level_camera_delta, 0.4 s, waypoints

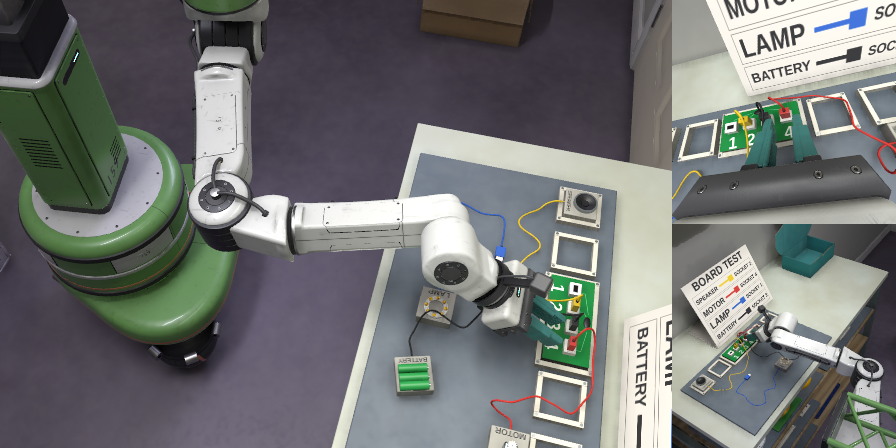R 307 994 457, 74 64 -20, -28 3 -96, 25. Camera 1075, -1 84 54, 100 2 0

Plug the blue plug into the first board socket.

R488449530540547499500
